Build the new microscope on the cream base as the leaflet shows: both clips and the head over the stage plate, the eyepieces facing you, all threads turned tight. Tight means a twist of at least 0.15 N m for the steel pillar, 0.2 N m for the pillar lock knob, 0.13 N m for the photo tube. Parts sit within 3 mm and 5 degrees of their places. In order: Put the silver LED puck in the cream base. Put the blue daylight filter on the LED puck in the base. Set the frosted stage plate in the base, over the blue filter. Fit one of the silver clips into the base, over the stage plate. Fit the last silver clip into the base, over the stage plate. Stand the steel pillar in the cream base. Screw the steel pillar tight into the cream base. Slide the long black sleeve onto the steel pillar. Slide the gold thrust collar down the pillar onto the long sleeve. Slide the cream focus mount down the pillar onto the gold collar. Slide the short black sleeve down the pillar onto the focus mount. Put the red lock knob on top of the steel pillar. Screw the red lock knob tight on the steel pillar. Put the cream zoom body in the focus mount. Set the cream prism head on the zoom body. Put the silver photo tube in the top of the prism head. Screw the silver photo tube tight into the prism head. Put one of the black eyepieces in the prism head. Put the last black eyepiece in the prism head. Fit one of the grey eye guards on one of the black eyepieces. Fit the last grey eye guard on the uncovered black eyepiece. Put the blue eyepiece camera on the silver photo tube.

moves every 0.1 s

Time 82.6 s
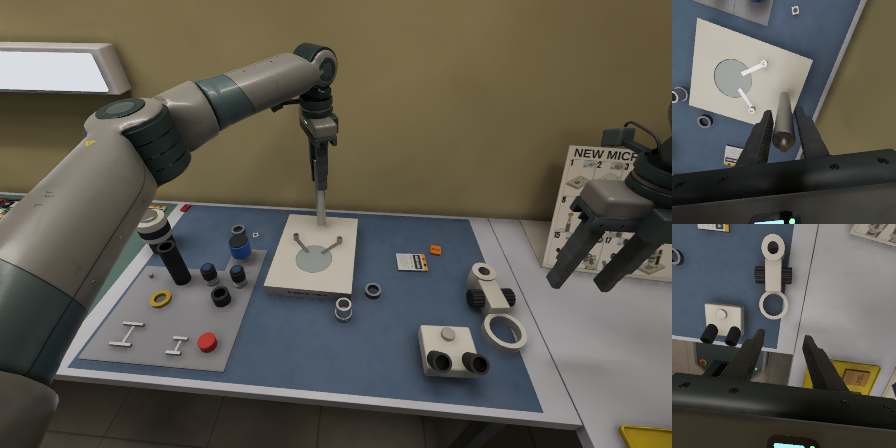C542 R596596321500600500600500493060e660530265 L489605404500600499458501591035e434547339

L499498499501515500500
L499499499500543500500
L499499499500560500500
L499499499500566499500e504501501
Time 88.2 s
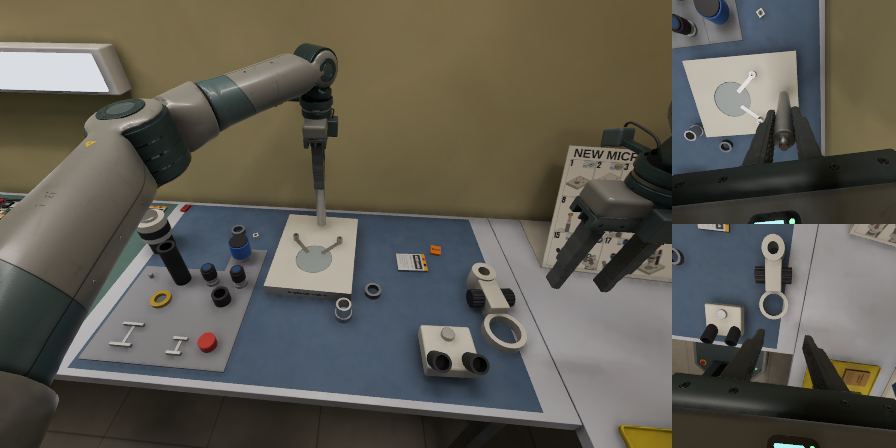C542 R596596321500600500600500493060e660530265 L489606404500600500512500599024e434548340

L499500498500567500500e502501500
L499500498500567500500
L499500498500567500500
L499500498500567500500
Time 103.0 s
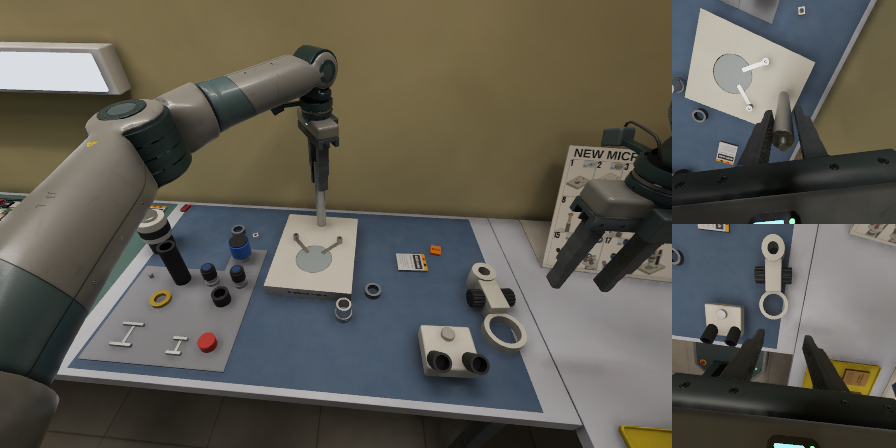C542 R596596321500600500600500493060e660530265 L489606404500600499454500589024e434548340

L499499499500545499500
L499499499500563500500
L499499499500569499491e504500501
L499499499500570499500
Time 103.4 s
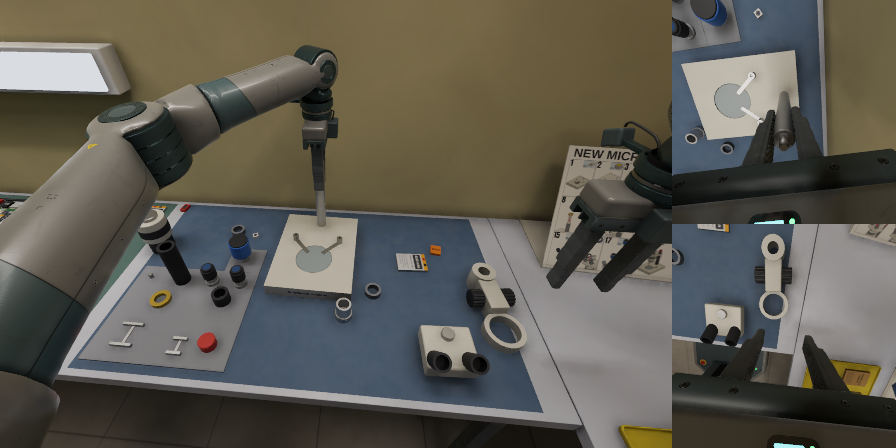C542 R596596321500600500600500493060e660530265 L489606404500600500516500599024e434548340

L499499499500570500500
L499499499500570500500
L499499499500570500500e503500500
L499499499500570500500
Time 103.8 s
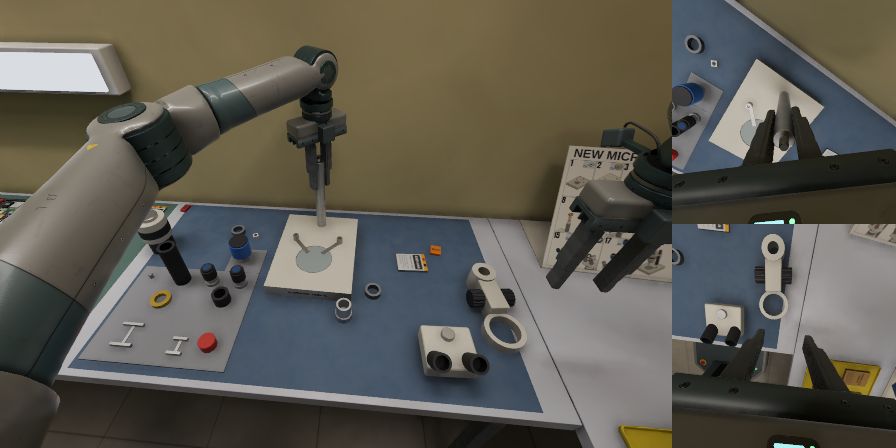C542 R596596321500600500600500493060e660530265 L489607404500600500584500554024e434549340

L499499499500569500500
L498499499500569500500
L498499499500570500500e503499500
L498499499500570500500
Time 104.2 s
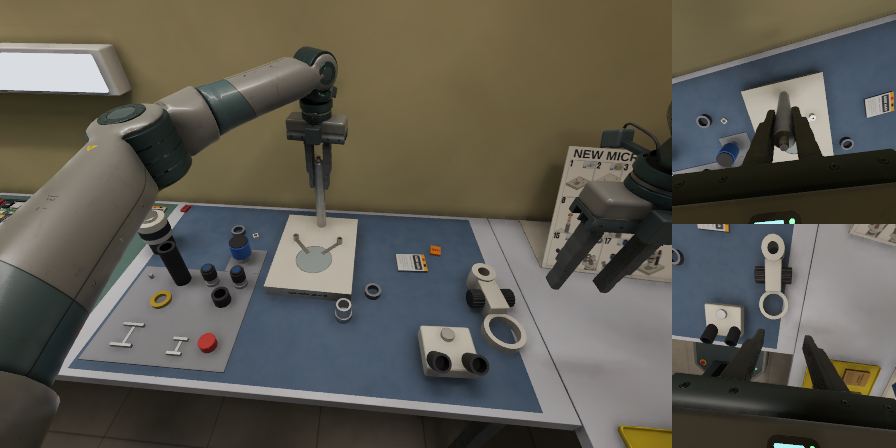C542 R596596321500600500600500493060e660530265 L489607404500600500596500472024e433549340

L498499499500570500500
L498499499500570500500
L498499499500570500500e505499501
L498499499500571501500
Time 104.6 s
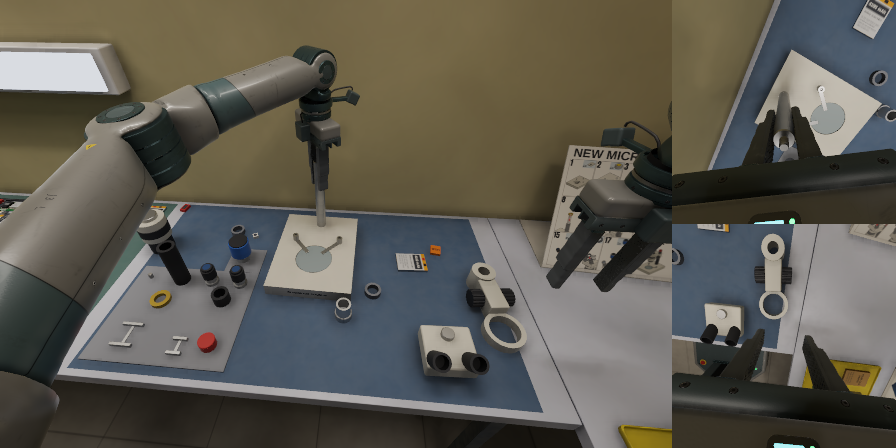C542 R596596321500600500600500493060e660530265 L489607404500600500544500410025e433549340

L499499499500571500500
L499499499500571500500
L499499499500571500500e502501499
L499499499500567500500
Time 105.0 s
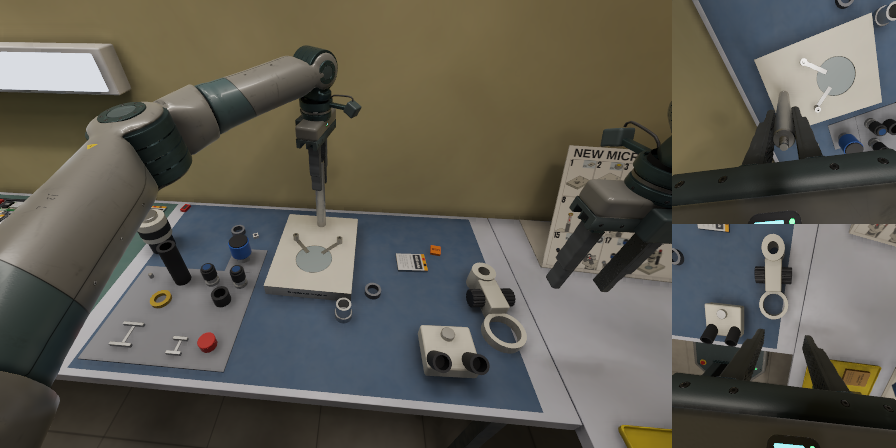C542 R596596321500600500600500493060e660530265 L489607404500600500462500408025e433549340

L499499499500548500500
hold
L499499498500509500500
hold
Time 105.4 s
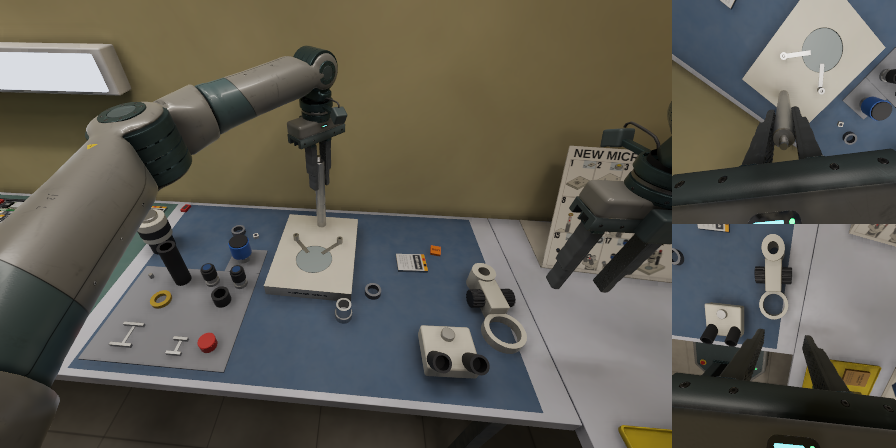C542 R596596321500600500600500493060e660530265 L489607404500600500428500431025e433549340

hold
L499499498500501500517
hold
hold
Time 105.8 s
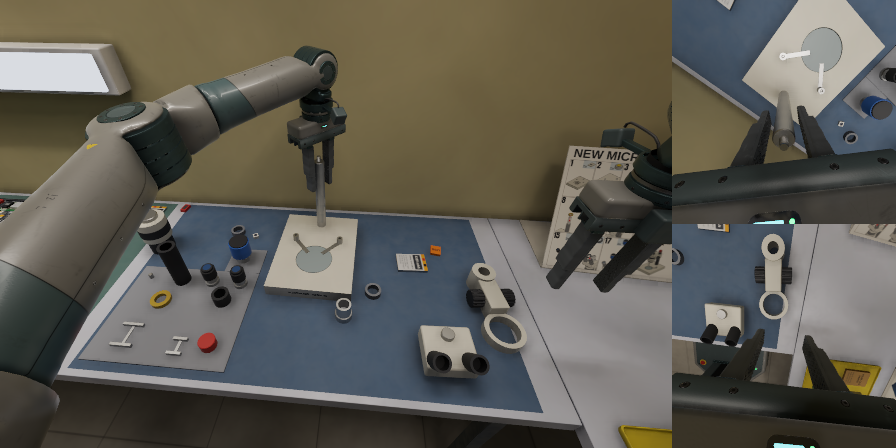C542 R596596321500600500600500493060e660530265 L489607404500600500427500431042e433549340

hold
L499496499
L499481499
L499462499
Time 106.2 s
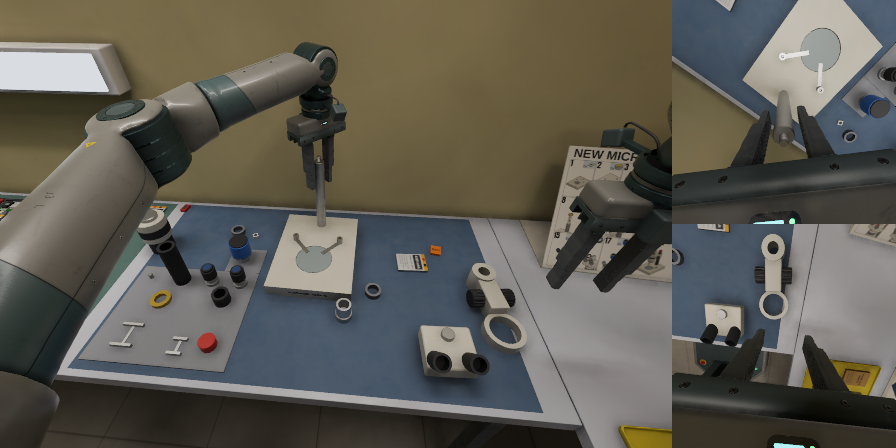C542 R596596321500600500600500493060e660530265 L489604404500600500427500432042e434548339

L499441499
L498429498500499500500e518460495
L493425495500494500500e514456493
L485429491500488500500e503459491
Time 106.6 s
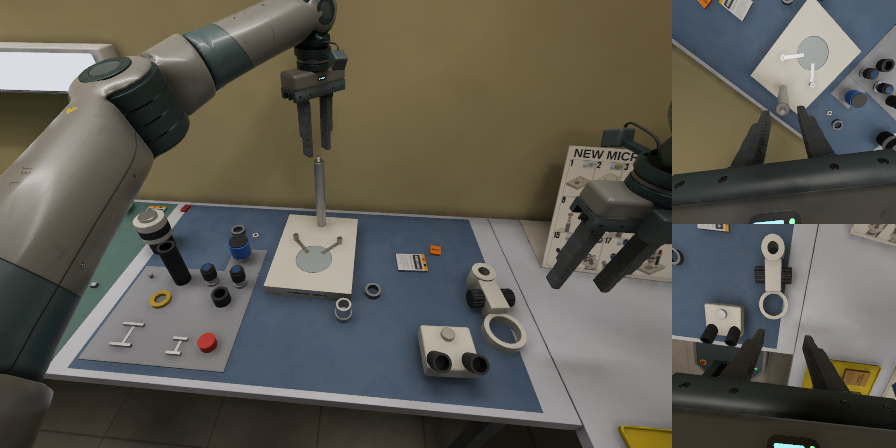C542 R596596321500600500600500493060e660530265 L488580403500600500430500429042e437535338

L467446483500481500500e474470490
L451466475500476500500e447475487
L437490469500472500500e426481482
L432506465499470499500e420491479
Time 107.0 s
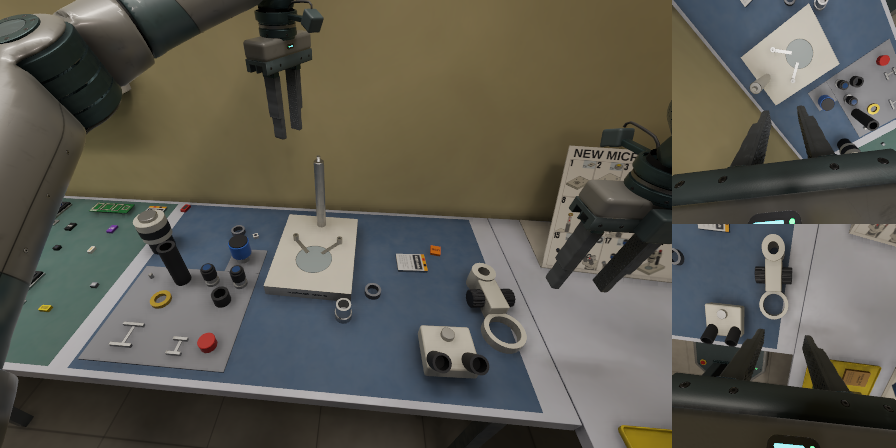C542 R595596321500600500600500493060e660530265 L472569395500600501453501412042e422525333

L432520463499467499500e421505478
L434527464499466500514e425513475
L435533465499465500500
L436536466499464500500
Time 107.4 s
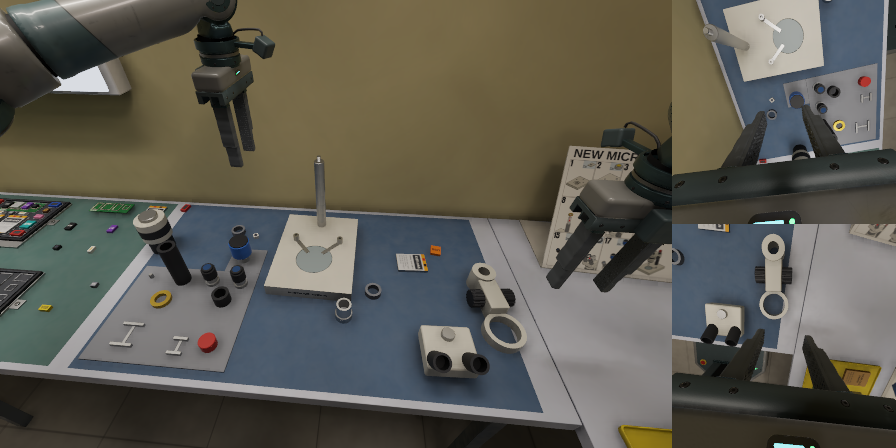C542 R596596321500600500600500493060e660530265 L449578383500600501492501400056e394527323

L437539467499464499500
L439540468499465500500
L440541468499466500500e448523464
L441542469499468500500e452522462
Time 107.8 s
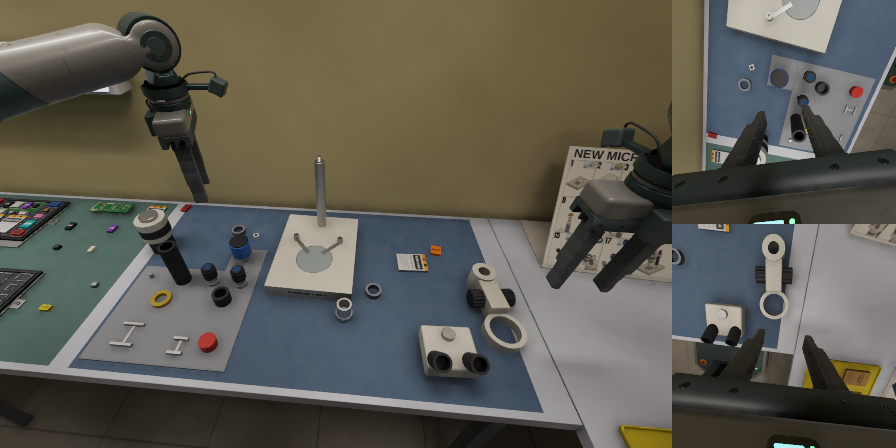C542 R596596321500600500600500493060e660530265 L428592371500600501535501406056e373535311

L443544469499470500500e455522460
L445544471499473500500
L454541475500478500500
L465535481500484500500
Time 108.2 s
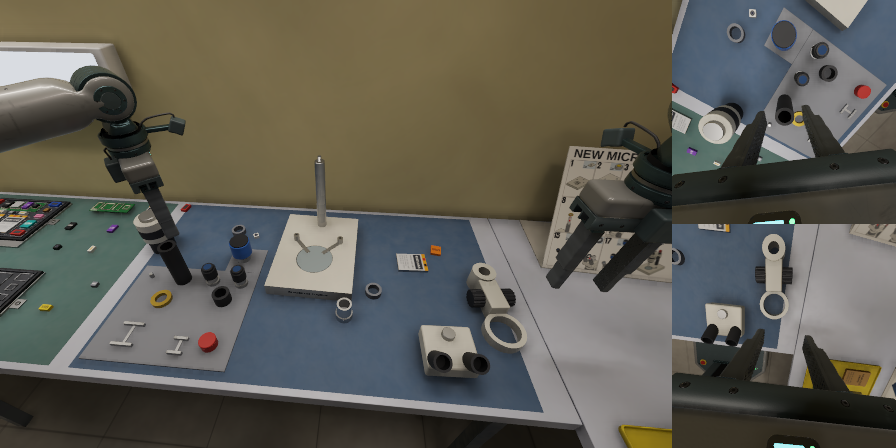C542 R596596322500600500600500493060e661530266 L411608362500600500562500422056e359543296

L480522488500491500500
L491510494
hold
L500499499
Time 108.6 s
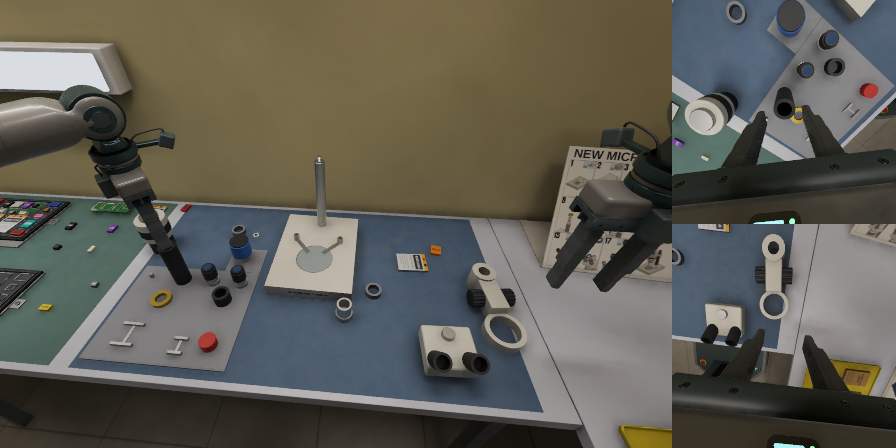C542 R596596322500600500600500493060e660530266 L407612359500600500566500425056e355546292

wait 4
L501499500
hold
hold
hold
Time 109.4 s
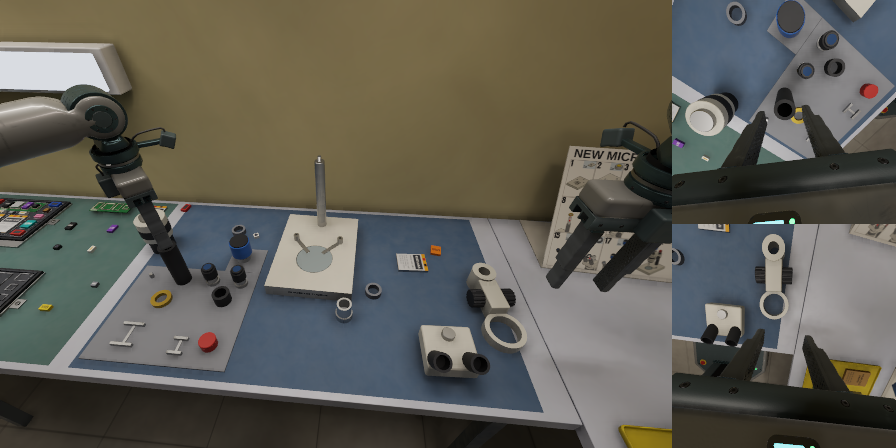C542 R596596322500600500600500493060e660530266 L407612360500600500566500425056e355546292

L500510499
L501522499
L501530498
L501529499
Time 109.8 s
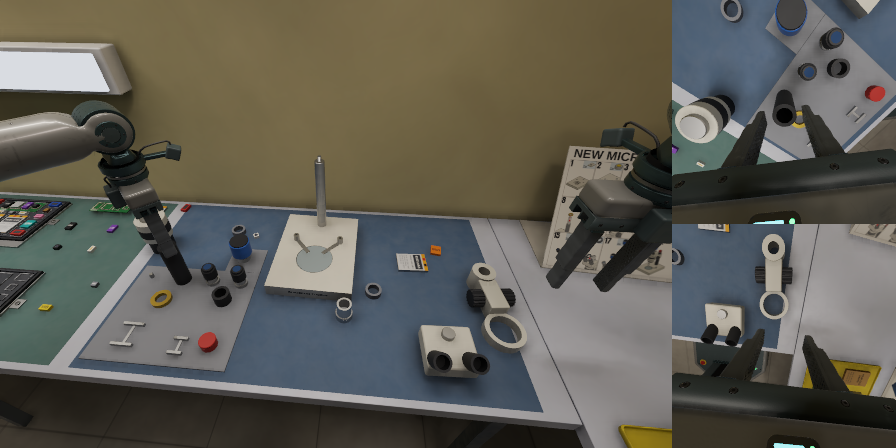C542 R596596322500600500600500493060e660530266 L407619360500600500566500425056e355549292

L501519499
hold
hold
hold
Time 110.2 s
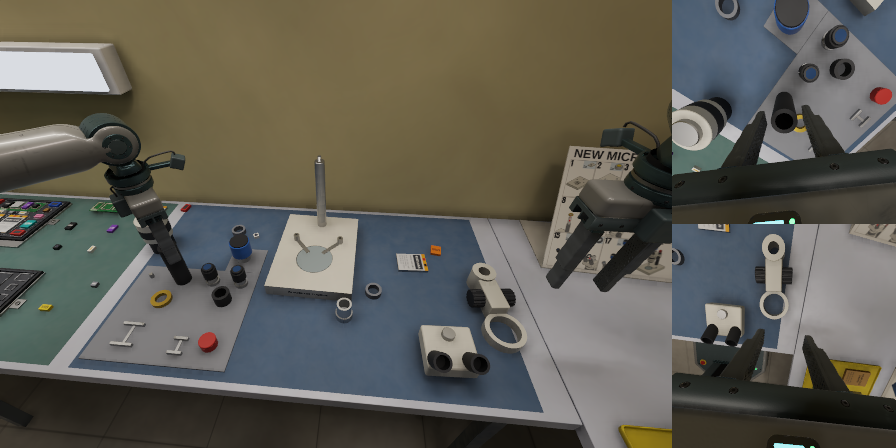C542 R596596322500600500600500493060e660530266 L408623360500600500566500425056e355551293

L500499499500500500460
L500499499500500500460
L500499499500500500460
L500499499500500500490
L500499499500500500490
L500499499500500500490
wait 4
L502481500500499500500e502491502
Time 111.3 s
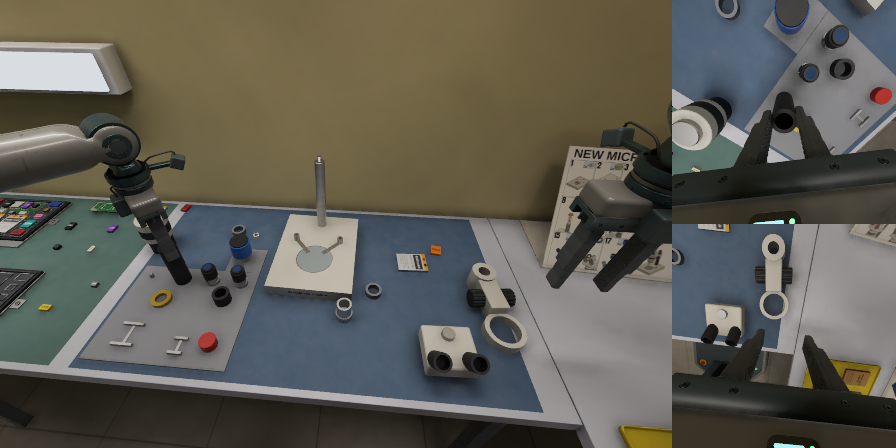C542 R596596322500600500600500493060e660530266 L408623360500600500566500425036e355551293

L505462502500498500500e505483505
L518444508500494500500
L532437514500491500500
L545437521500488500500
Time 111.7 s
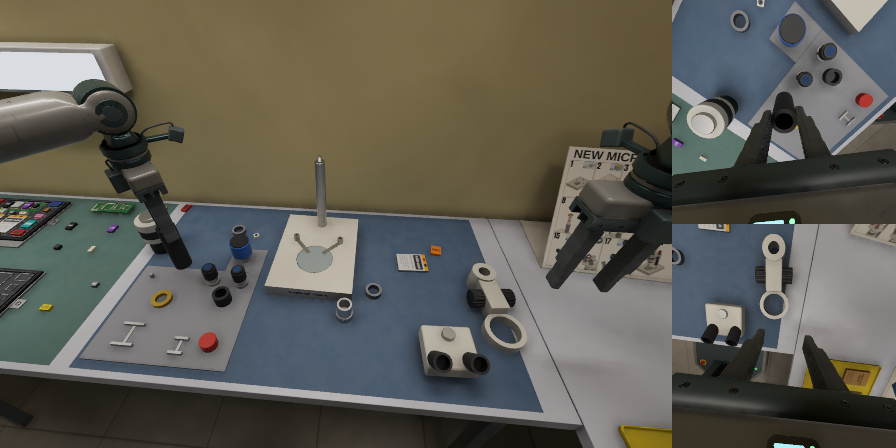C542 R596596322500600500600500493060e661530266 L413608363500600500571500429036e359544297

L552440526500486500500e543466540
L555444528500485500500e549466541
L557446528500484500500
L558448528501483500500
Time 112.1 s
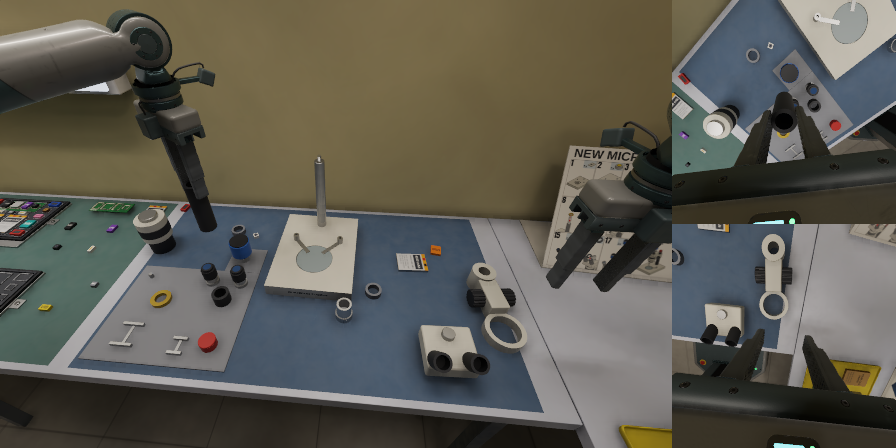C542 R596596322500600500600500493060e660530266 L431587372500600499582499443036e374532310

L560450529501482500500
L561452530501482500500
L562454530501482500500e571470529
L563456531501483500500e577470525
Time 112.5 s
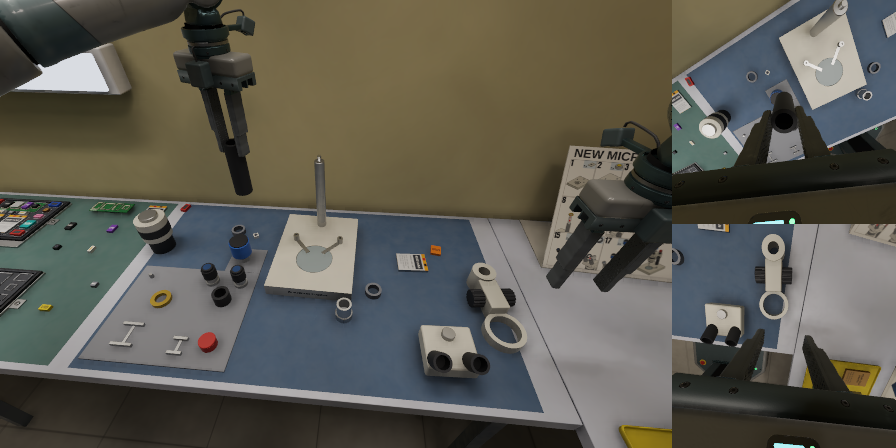C542 R596596321500600500600500493060e660530265 L452571384500600499593500462036e396522322

L563458531501483500500
L561463530501485500500
L558468529501486500500
L553478526501489500500
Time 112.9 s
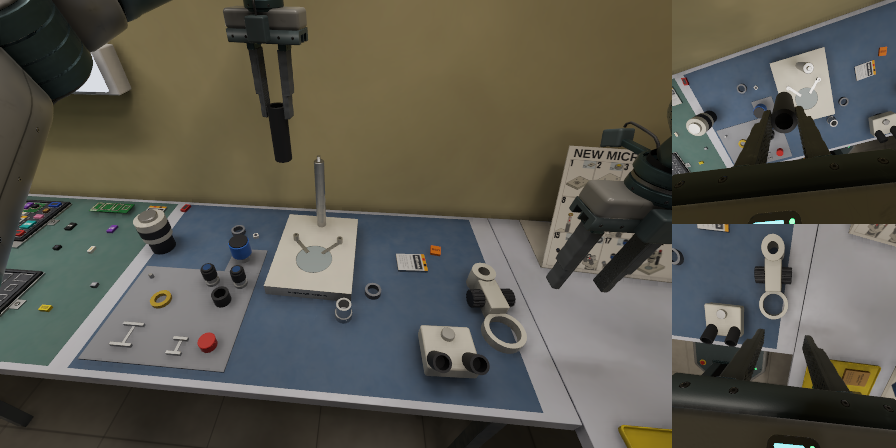C542 R596596321500600500600500493060e660530265 L473557395500600499598500481036e425514330

L546487523501491501500
L539497520501493501500
L526512514501495500500
L514525507501497500500
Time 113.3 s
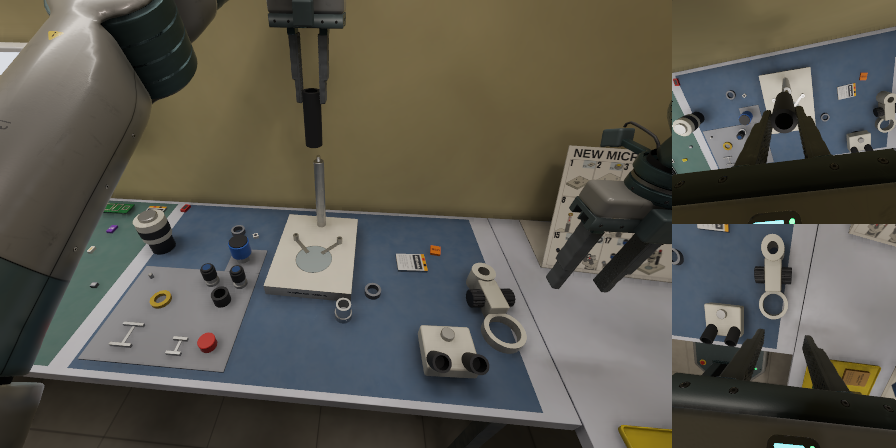C542 R595596321500600500600500493060e659530265 L488555403500600499600500490036e451515332

L502525503
L498514500
hold
L500499497
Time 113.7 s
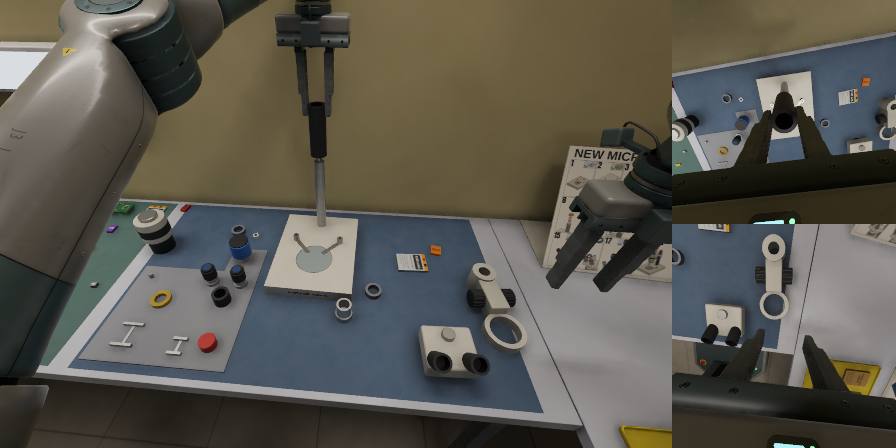C542 R596596321500600500600500493060e660530265 L490562405500600500600500491036e449518333

hold
hold
hold
hold
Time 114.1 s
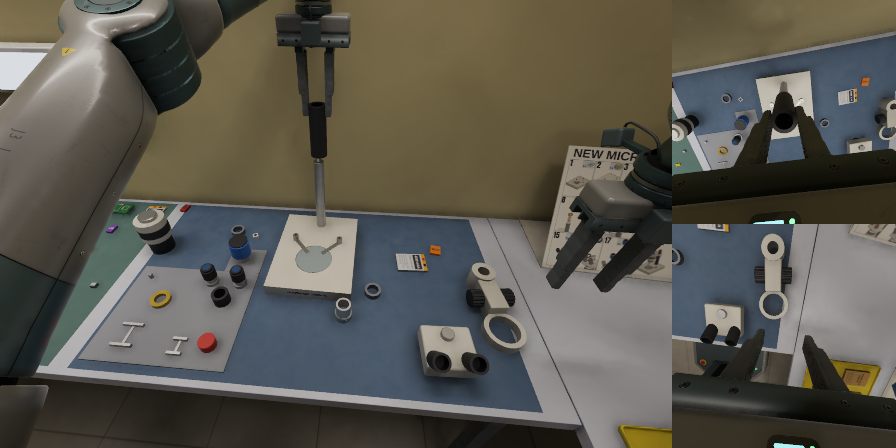C542 R596596321500600500600500493060e660530265 L490562404500600500600500491036e449518333

L497499498
L497500497
L496500497
hold
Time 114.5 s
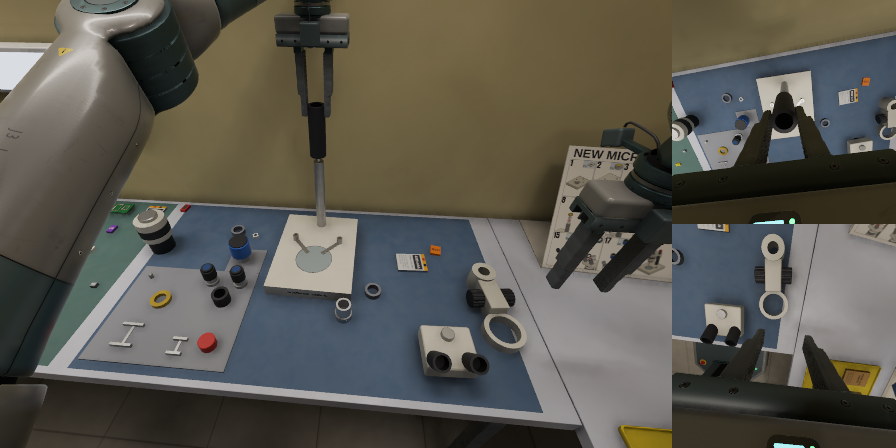C542 R596596321500600500600500493060e660530265 L489562404500600500600500491036e448518333

L498499498
hold
hold
L500502498
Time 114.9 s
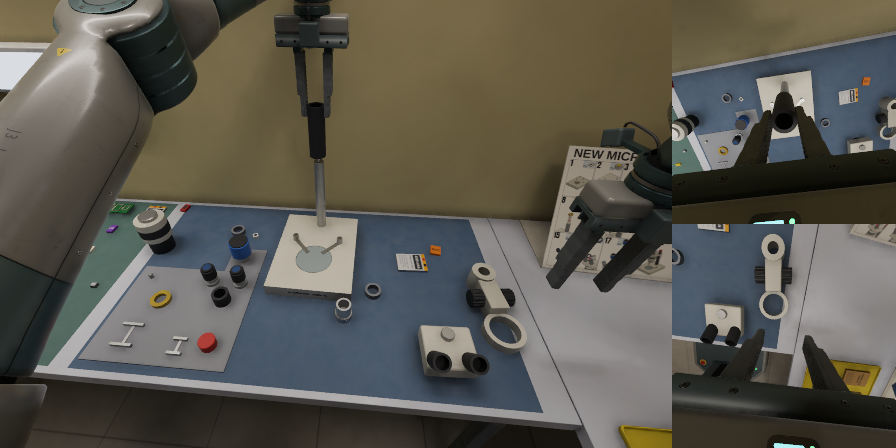C542 R596596321500600500600500493060e660530265 L489562404500600500600500491036e448518333

L500505498e501502499
L500507498
L499507498
L499507498
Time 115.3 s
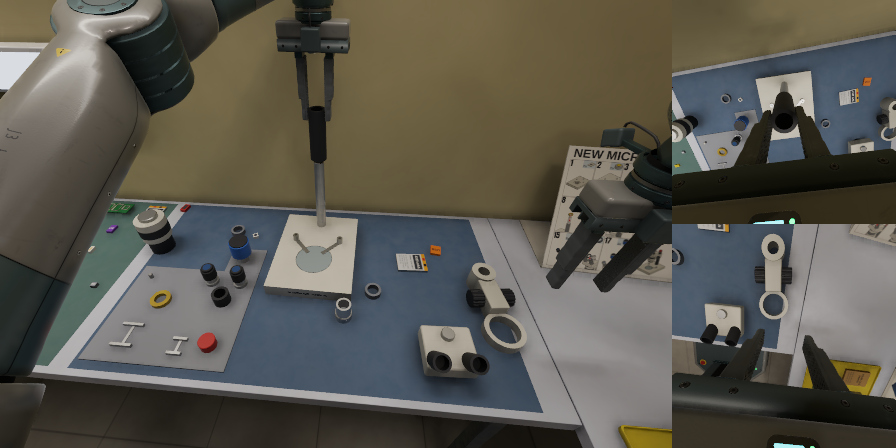C542 R596596321500600500600500493060e660530265 L489564404500600500600500491036e447518333

L499507498
L498505498
hold
L499500498
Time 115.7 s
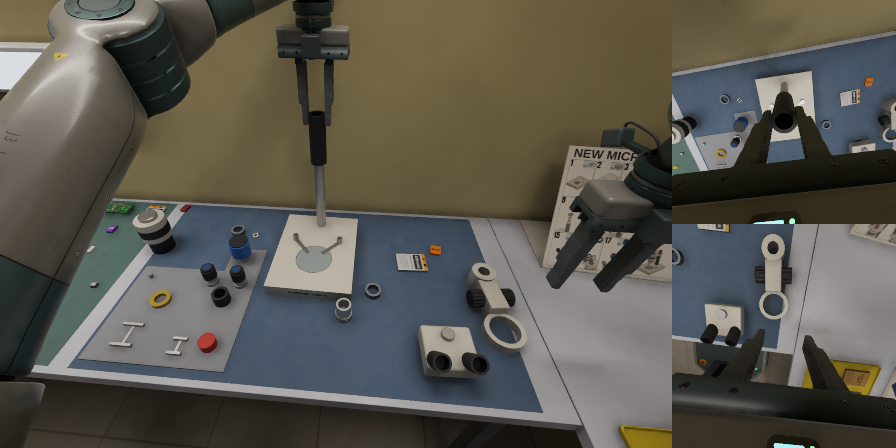C542 R596596321500600500600500493060e660530265 L489566404499600500600501491036e445519334

hold
hold
hold
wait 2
L500499498
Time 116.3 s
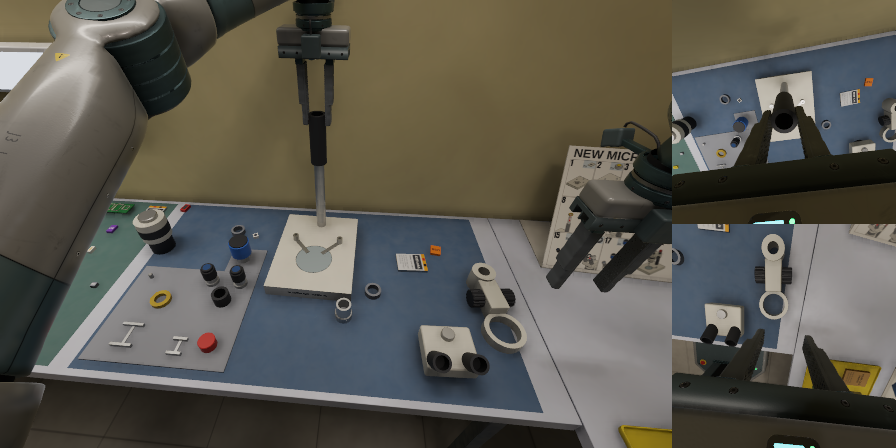C542 R596596321500600500600500493060e660530265 L489566404499600500600501491036e445519334

hold
hold
hold
hold
L499516498
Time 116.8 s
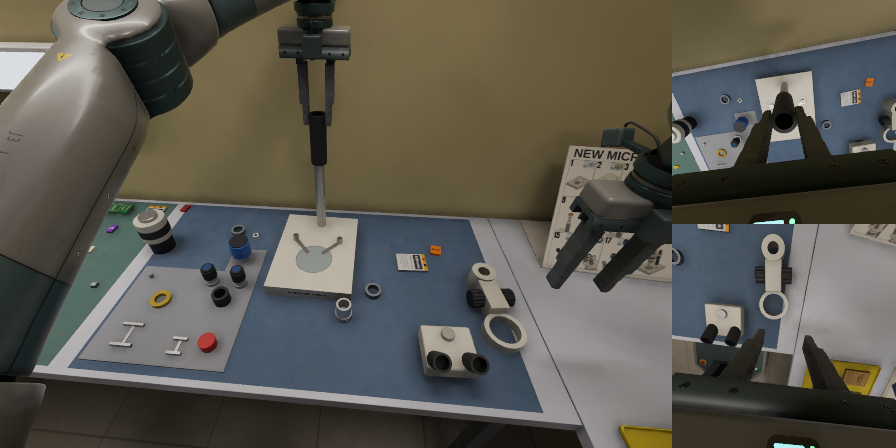C542 R596596321500600500600500493060e660530265 L490566404499600500600501491036e446519334

L499533498
L499548498
L499552498e484526507
L500554498e488527507
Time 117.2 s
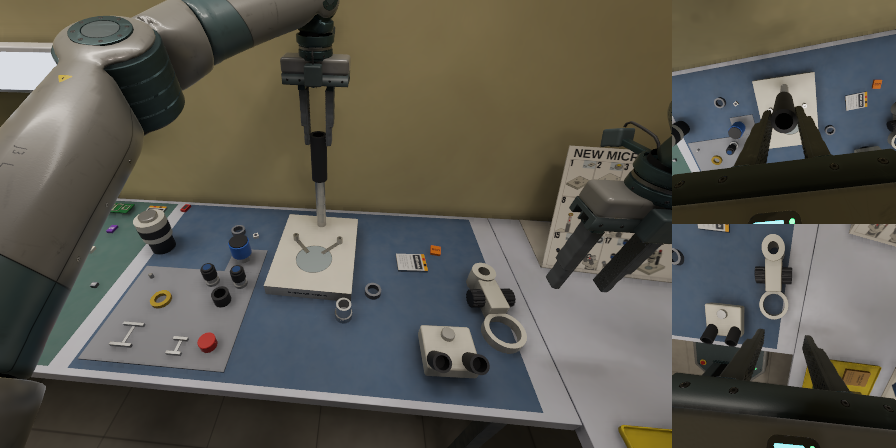C542 R596596321500600500600500493060e660530265 L490580404499600500600501491036e440526336

L500554498500500499500e490527507
L500554498
L500553498
L500551498
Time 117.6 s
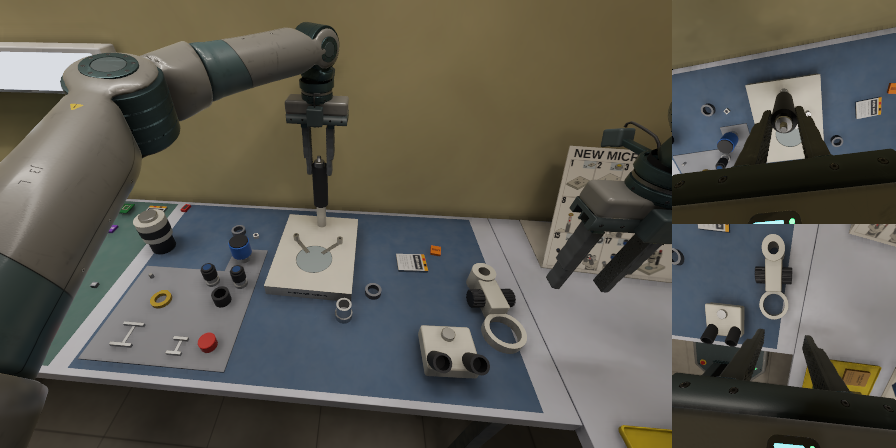C542 R596596321500600500600500493060e660530265 L490600404500600500600500491036e435535338

L500547498
L500537498
L500526498e501514501
L500514498
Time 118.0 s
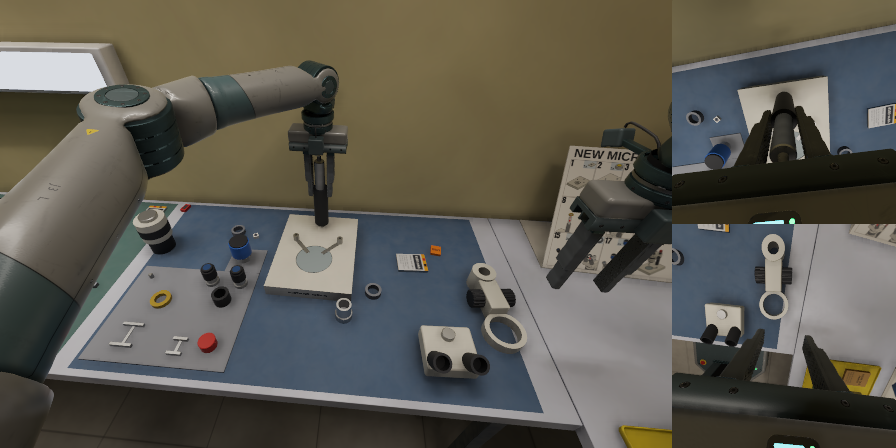C542 R596596321500600500600500493060e660530265 L490614404500600500600500491036e434543339

hold
hold
L500499498500500500516
hold
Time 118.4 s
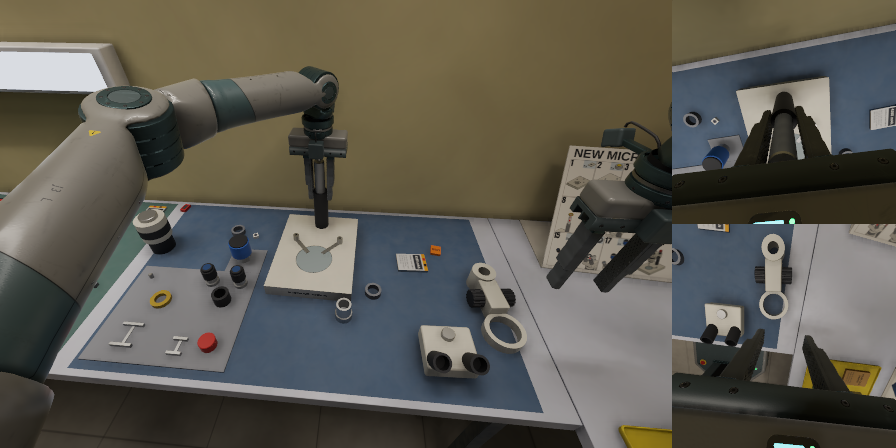C542 R596596321500600500600500493060e660530265 L490616404500600500600500492038e434544339

hold
hold
hold
hold
